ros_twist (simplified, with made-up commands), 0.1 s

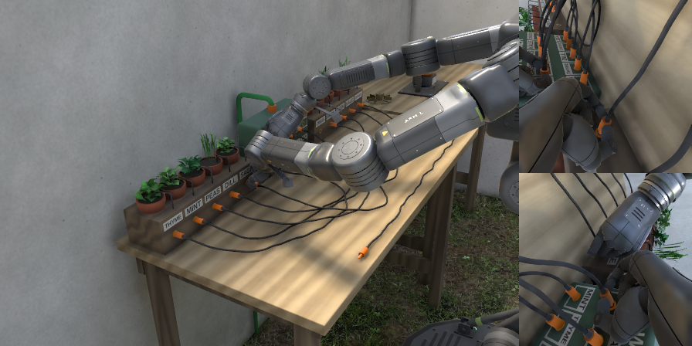R 647 100 902, 55 -7 -83, 0 100 -9, 3, tips 17 34 106, 18 58 108, 7 45 63, -10 43 56, -22 42 51. L 646 215 835, 60 5 -79, 3 100 9, 3, tips 18 -34 107, 19 -58 108, 7 -45 63, -10 -43 56, -22 -42 51. Base. Camera -141 1270 1524, 53 -73 -44, -83 -56 -6

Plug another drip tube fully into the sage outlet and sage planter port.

right_twist: {linear: {x: 0.000, y: 0.000, z: 0.000}, angular: {x: 0.00, y: 0.00, z: 0.00}}
right_gripper: {position: 0.000}
right_thumb: {thumb_x: 0.010, thumb_y: 0.035, thumb_z: -0.020}
right_index: {index_x: 0.010, index_y: -0.035, index_z: -0.020}
right_middle: {middle_x: 0.000, middle_y: 0.000, middle_z: 0.000}
right_ring: {ring_x: 0.000, ring_y: 0.000, ring_z: 0.000}
right_little: {little_x: 0.000, little_y: 0.000, little_z: 0.000}
left_twist: {linear: {x: 0.000, y: 0.000, z: 0.000}, angular: {x: 0.00, y: 0.00, z: 0.00}}
left_gripper: {position: 0.000}
left_thumb: {thumb_x: 0.005, thumb_y: -0.035, thumb_z: -0.020}
left_index: {index_x: 0.009, index_y: 0.030, index_z: -0.020}
left_middle: {middle_x: 0.000, middle_y: 0.000, middle_z: 0.000}
left_ring: {ring_x: 0.000, ring_y: 0.000, ring_z: 0.000}
left_little: {little_x: 0.000, little_y: 0.000, little_z: 0.000}
cmd_vel: {linear: {x: 0.000, y: 0.000}, angular: {z: 0.00}}
